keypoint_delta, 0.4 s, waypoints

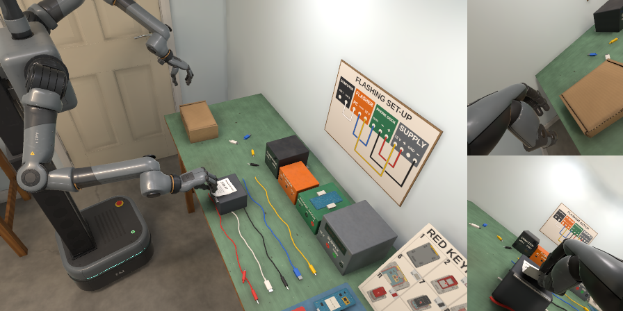R -90 875 773, 50 84 21, 77 -54 32, 0, tips 17 40 123, 24 52 125, 6 55 124, -13 51 120. L -255 814 1390, -6 100 -2, -94 -7 -33, 40, tips 17 -19 123, 26 -75 125, 6 -75 125, -15 -76 121. Base. Camera 990, 0 68 73, 100 0 0

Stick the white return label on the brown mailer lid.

R508429520486504509484505514t502512496i499492497m500495499r500501500 L499500500497499498505499501t499500500i500500500m500501500r500500500 B500500500
